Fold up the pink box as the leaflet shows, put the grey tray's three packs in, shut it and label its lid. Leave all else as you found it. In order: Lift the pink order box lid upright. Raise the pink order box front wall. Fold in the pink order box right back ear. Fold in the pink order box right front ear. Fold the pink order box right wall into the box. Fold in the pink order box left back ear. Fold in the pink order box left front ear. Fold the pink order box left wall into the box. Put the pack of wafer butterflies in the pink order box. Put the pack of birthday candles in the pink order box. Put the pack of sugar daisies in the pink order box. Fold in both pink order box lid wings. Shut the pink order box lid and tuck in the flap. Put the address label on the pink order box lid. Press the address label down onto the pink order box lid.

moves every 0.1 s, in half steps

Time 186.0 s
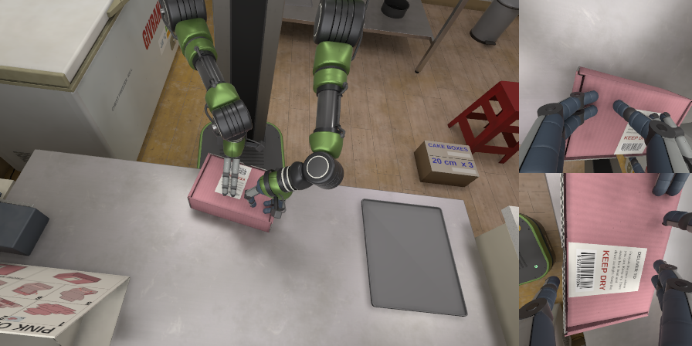C558 R496689362498595469493469405126t500425645i512575647m488574647e460613440 L517687337476597500403476508021t500519645i512482646m488482646e553599413

R500512500
R499514502 L503508503
R501516503 L503510503
R501516503
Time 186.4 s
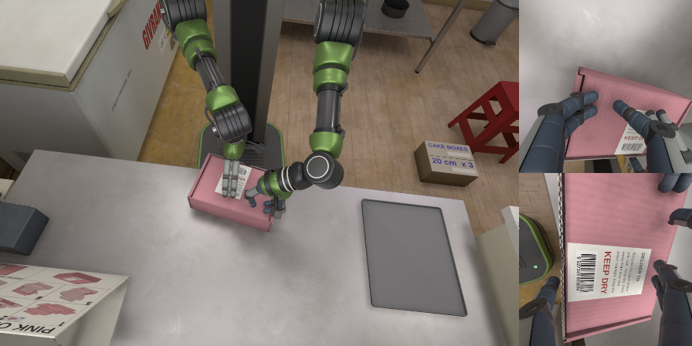C558 R496692362498595469493469405126t500425645i512575647m488574647e460613439 L517687337476597500403476508020t500519645i512482646m488482646e553599413

R502516501 L503512503
R500514500 Li500490504m500493503
R500514500
R500510500 Li500490504m500492503
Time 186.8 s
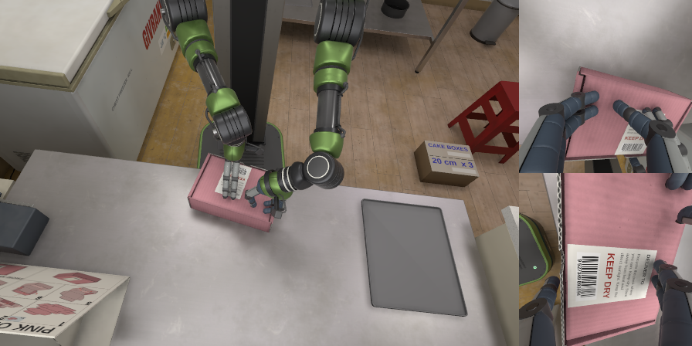C558 R496694362498595469493469405126t500425645i512575647m488574647e460613438 L517687337476597500403476508019t500519645i512483646m488483646e553598413

R500508500
Ri500499500 L500512504i500489504
Lm500491503
R500504500502502501500 Li500488504
Lm500490503
